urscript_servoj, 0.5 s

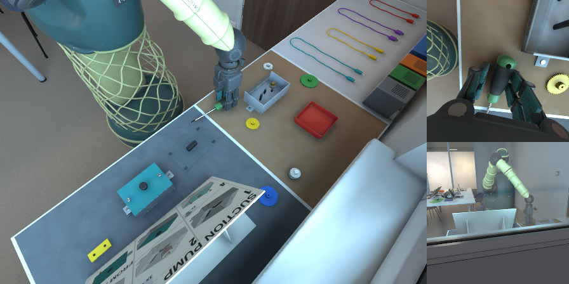R joints 129 7 29 106 -47 -37 -17, 697 -24 24, 0 1 -100, 95 -32 0, 45. Torso joints 531. Camera 960 -454 645, -28 37 -89, 80 60 -1
servoj([2.2518, 0.1186, 0.5097, 1.8562, -0.8148, -0.6493, -0.2952])
rq_move(153)
set_torso([0.531])

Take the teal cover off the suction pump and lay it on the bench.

servoj([2.3175, 0.1498, 0.5371, 1.8647, -0.7722, -0.7160, -0.3203])
